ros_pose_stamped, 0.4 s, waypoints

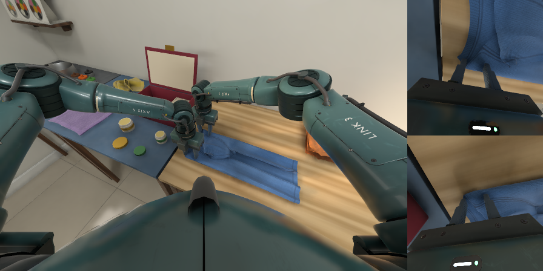R 544 -6 821, -2 -6 -100, -41 -91 6, 39. L 419 53 820, -3 -5 -100, -39 -92 6, 39. Base. Head 0 49. Camera 108 0 1288, 66 0 -75, 0 -100 0
right_pose: {position: {x: 0.5443, y: -0.0058, z: 0.8206}, orientation: {x: 0.978, y: -0.208, z: -0.003, w: 0.030}}
right_gripper: {position: 0.0386}
left_pose: {position: {x: 0.4186, y: 0.0529, z: 0.8204}, orientation: {x: 0.979, y: -0.201, z: -0.007, w: 0.028}}
left_gripper: {position: 0.0386}
base: {forward: 0.0000, left: 0.0000, turn_left: 0.000}
head: {pan: 0.001, tilt: 0.851}

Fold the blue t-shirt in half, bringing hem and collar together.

right_pose: {position: {x: 0.5449, y: -0.0062, z: 0.8128}, orientation: {x: 0.978, y: -0.209, z: -0.003, w: 0.030}}
right_gripper: {position: 0.0356}
left_pose: {position: {x: 0.4190, y: 0.0529, z: 0.8135}, orientation: {x: 0.979, y: -0.201, z: -0.006, w: 0.028}}
left_gripper: {position: 0.0359}
base: {forward: -0.0001, left: 0.0000, turn_left: 0.001}
